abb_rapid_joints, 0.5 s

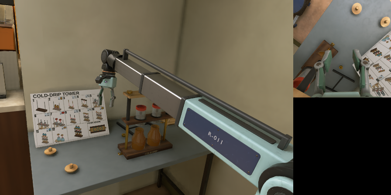R joints -6 98 192 192 8 -105 54, 851 120 1060, -13 13 -98, 71 70 0, 50. Torso joints 674. Camera -78 466 1433, 81 -50 -32, -50 -86 9
MoveAbsJ [-6.3,98.2,192.3,192.3,8.3,-104.7,53.6], vmax, fine, tool0;
g_MoveTo 50.1;
Set_torso [673.5];

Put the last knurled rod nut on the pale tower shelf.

MoveAbsJ [-6.5,93.3,210.1,210.1,7.7,-107.7,30.0], vmax, fine, tool0;
